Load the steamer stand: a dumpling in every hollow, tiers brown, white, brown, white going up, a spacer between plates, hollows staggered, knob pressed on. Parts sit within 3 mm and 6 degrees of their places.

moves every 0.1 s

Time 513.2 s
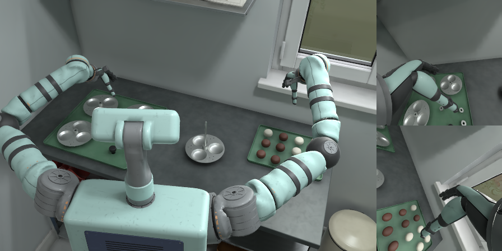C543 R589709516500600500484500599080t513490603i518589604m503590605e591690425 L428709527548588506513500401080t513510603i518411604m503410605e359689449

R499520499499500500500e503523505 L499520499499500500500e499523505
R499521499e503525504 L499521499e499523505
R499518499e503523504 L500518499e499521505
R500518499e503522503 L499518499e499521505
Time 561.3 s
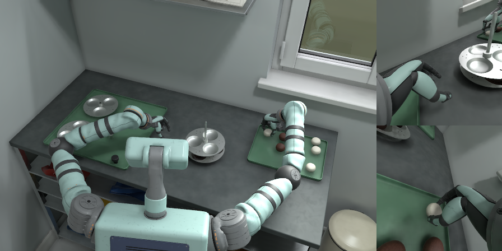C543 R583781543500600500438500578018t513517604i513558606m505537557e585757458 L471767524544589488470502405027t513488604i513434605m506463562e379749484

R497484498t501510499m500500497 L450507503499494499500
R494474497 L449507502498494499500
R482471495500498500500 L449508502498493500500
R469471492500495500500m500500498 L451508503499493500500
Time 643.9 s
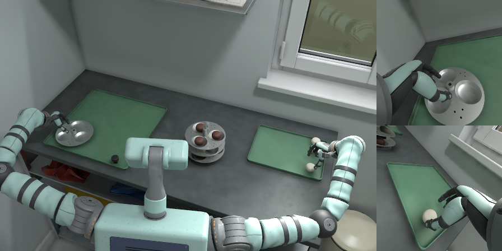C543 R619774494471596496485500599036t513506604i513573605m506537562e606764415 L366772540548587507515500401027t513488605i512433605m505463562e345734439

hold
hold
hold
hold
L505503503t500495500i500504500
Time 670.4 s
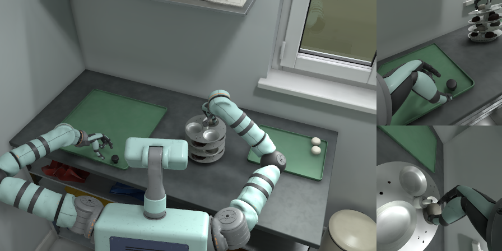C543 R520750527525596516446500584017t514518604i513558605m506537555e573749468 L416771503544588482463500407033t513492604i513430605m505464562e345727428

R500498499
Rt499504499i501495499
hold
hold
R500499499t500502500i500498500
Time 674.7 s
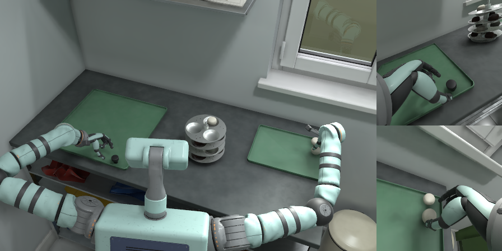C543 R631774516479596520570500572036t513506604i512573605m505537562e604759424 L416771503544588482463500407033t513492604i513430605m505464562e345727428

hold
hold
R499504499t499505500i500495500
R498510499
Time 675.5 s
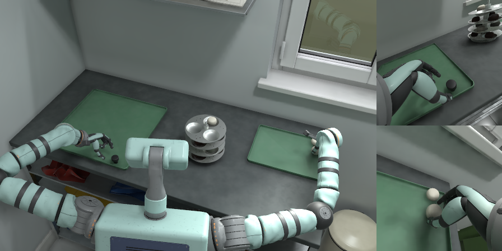C543 R630781517479596520570500572025t513513604i512564605m505537562e604763423 L416771503544588482463500407033t513492604i513430605m505464562e345727428

R499503499t500504500i500495500
Rt500504500i500495500
Rt500501500i500499500
Rt500503499i501496499
Rt500507499i501492498m500500497
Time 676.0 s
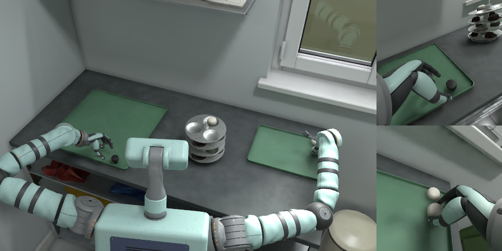C543 R630782517479596520570500572021t513515604i513561605m506537562e604763422 L416771503544588482463500407033t513492604i513430605m505464562e345727428

Rt501508499i501491498
Rt501508499
Ri501492499m500500497
R499496499
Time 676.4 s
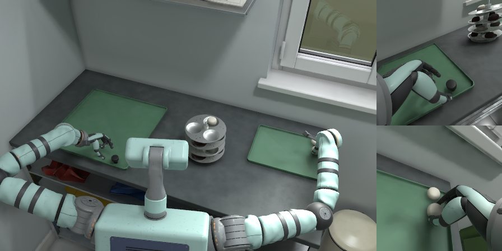C543 R630782517479596520570500572019t513517604i513559605m506537559e604763422 L416771503544588482463500407033t513492604i513430605m505464562e345727428

R499492499t501508499m500500497
R498483498
R494474498t500509499i500492499m500500498
R482469497501498500500
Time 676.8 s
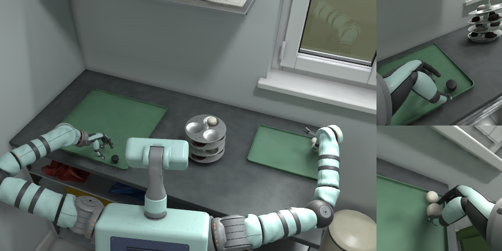C543 R629775517479596520570500572018t513517604i513559605m506537556e604760423 L416771503544588482463500407033t513492604i513430605m505464562e345727428

R468468497501497500500i501491498m500500498
R458474496500496500500e500492499
R452481496500495501500
R451484496500495501500t501509498m500501498
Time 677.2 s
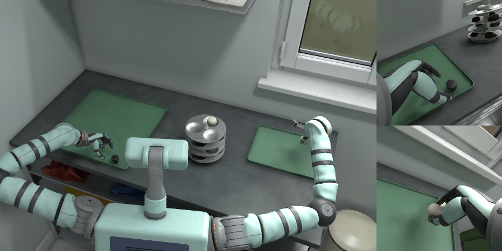C543 R612765515478596520565499576017t513518605i513558605m506537554e605755421 L416771503544588482463500407033t513492604i513430605m505464562e345726428

R450485495500494501500
R450484495500494501500
R450483496500495500500
R449484496500495500500
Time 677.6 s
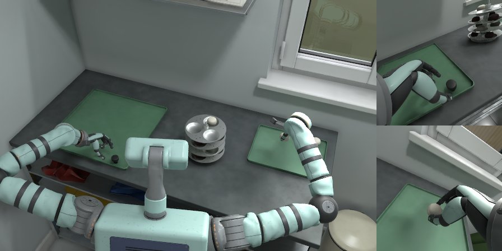C543 R590758514477596518559499580017t513518604i513558605m506538552e605750422 L416771503544588482463500407033t513492604i513430605m505464562e345727429

R449484496500494501500e495497519
R450483496500494501500e494499522
R450483496500494501500e492497525
R450483496500494501500e490494527
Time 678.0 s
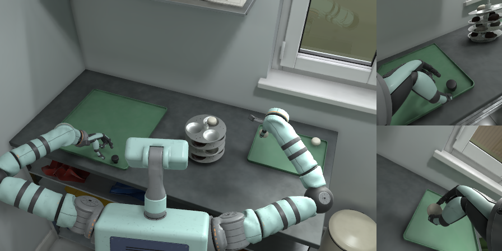C543 R568752512475596516553499585016t513519604i513558605m506538552e602747430 L416771503544588482463500407033t513492604i513430605m505464562e345727428

R450484496500495501500e488493529
R450484496500495501500e486492530
R450483496500494501500e483490531
R451484496500494500500e481489531
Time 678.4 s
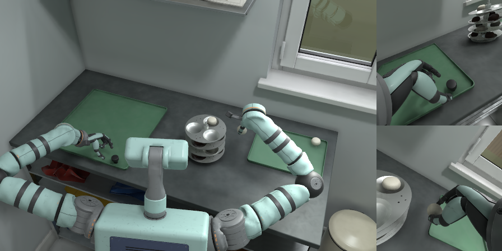C543 R546745510474596514546500589016t513519604i513558605m506538552e596743442 L416771503544588482463500407033t513492604i513430605m505464562e345726428

R451485496500495500500e480489530
R453490496500495501500
R457496496500495501500
R467501497500496501500
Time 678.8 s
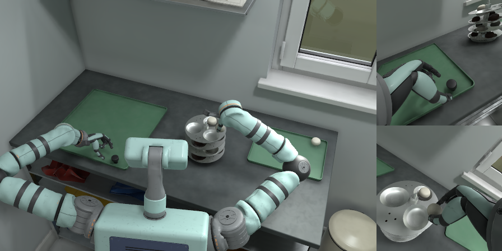C543 R525742508473596511539500592016t513519604i513558605m506538552e587737453 L416771503544588482463500407033t513492604i513430605m505464562e345727428

R478504497
R490503498
Rt500505499i500495499m500500501
Rt500503500i500497500m500499502
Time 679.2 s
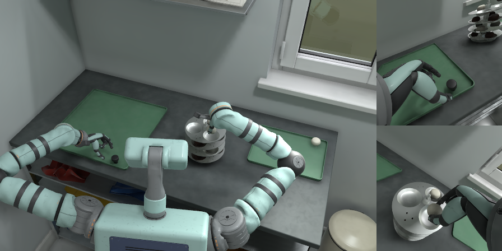C543 R519744508473596511537500593016t513519604i513558605m506538552e584736456 L416771503544588482463500407033t513492604i513430605m505464562e345727428

R501498498500499500500m500499503
Ri501496499m500499503
R500499499
hold
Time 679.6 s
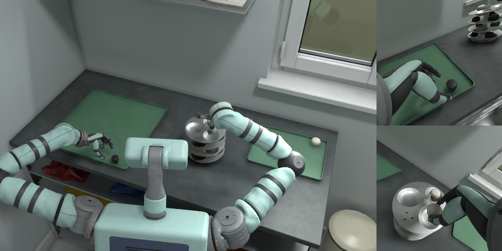C543 R519744508473596511537500593017t513518605i513558605m506537556e584737456 L416771503544588482463500407033t513492604i513430605m505464562e345727428

hold
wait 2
R501498499
R502498499
hold
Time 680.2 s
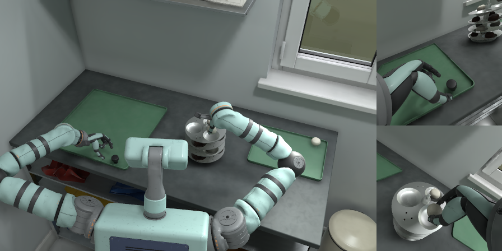C543 R520744508473596511537500593017t513517605i513558605m506537556e584737456 L416771503544588482463500407033t513492604i513430605m505464562e345727428

hold
hold
R500503498
R500508498
R500510499
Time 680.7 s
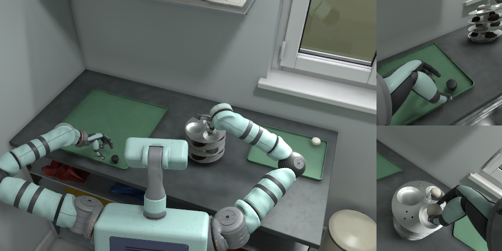C543 R520746508472596511537500593017t513517605i513558605m506537556e585738456 L416771503544588482463500407033t513492604i513430605m505464562e345727428

R500509499e500511503
R500507499e500511503
R500504499
hold
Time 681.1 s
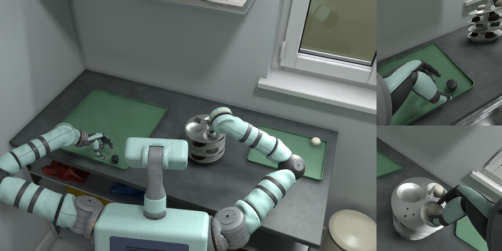C543 R519749508472596511537500593017t513517605i513558605m506537556e585741456 L416771503544588482463500407033t513492604i513430605m505464562e345726428

R500499498
hold
hold
Rt501503499i500497499m500500501
R500499499t500501500i500499500
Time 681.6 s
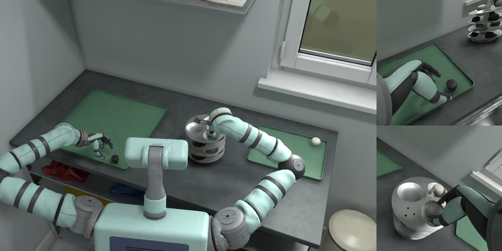C543 R519750508473596511537500593018t513517605i513558605m506537557e585741456 L416771503544588482463500407033t513492604i513430605m505464562e345726428

Rt500499500i500501500m500500499
R500496499t500499500i500501500m500500499
R501489498t500498500i500502500
R502484498t500497500i500503500m500500501
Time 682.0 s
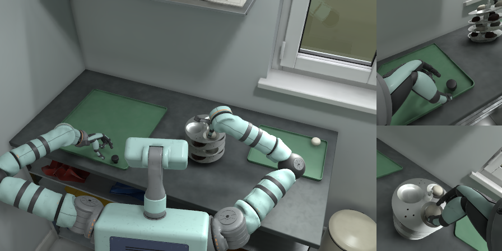C543 R519747508472596510537500593020t513516605i513560605m506537556e585740456 L416771503544588482463500407033t513492604i513430605m505464562e345727428

R506480494t500493500i500509500m500500503
R512480492t500491500i500512500m500500505
R527490496500500499500
R541501502499500497500m500500503e517516484
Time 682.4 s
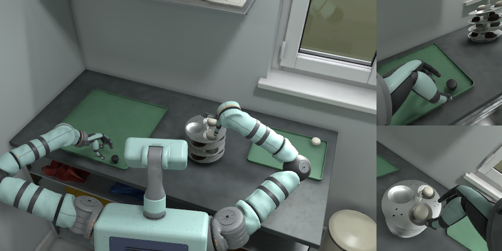C543 R528742506474596510536500593034t513507605i513572605m506536561e588737451 L415771503544588482463500407033t513492604i513430605m505464562e345726428

R548509507499500497500
R549513509499501496500m500500501
R549513509499501496500
R548513509499500496500
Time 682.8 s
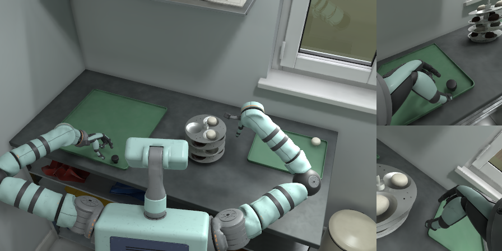C543 R550748511478597509537500593036t513506605i513573605m506536562e596744443 L416771503544588483463500407033t513492604i513430605m505464562e345727428

R548514509498500496500e509519487
R549514509498500496500e506519491
R548514509499500496500
R548514509499501496500m500500501
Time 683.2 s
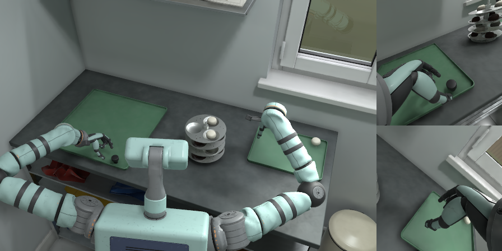C543 R571754516484598506536500593036t513506605i513573605m506536562e599751437 L416771503544588482463500407033t513492604i513430605m505464562e345727428

R549514509499501495500
R548514509499500495500
R548514509499500496500e498515505
R547514510499500496500
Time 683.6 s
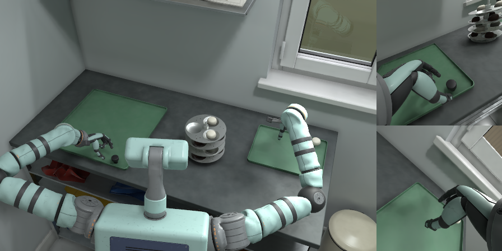C543 R593761521489599504536500593036t513506605i513573605m506536563e600757435 L416771503544588483463500407033t513492604i513430605m505464562e345727428

R547514510499501496500
R547514510499501496500
R548513509499500495500
R547513509499500495500
